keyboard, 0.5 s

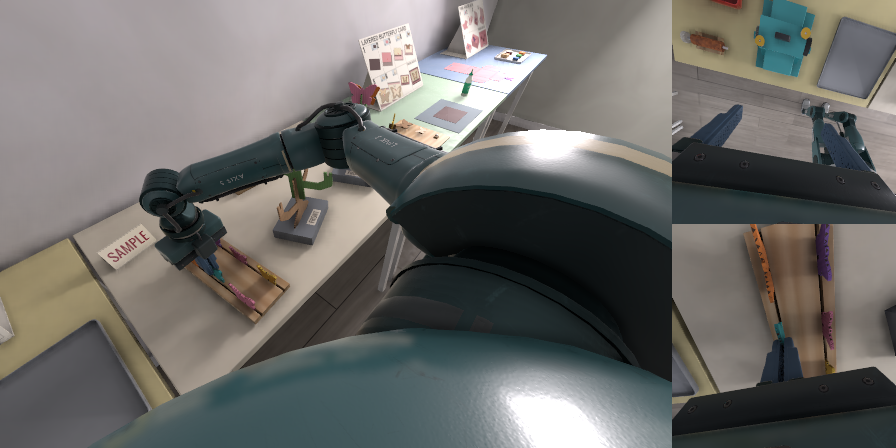R -272 486 327, 0 100 1, 55 0 83, 4. L -563 165 -232, 0 100 0, 63 0 77, 110. Base. Head -51 47. Camera 558, 0 73 68, 100 0 0

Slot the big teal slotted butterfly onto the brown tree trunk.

R> d52 r85 w38 q7 l1 x4
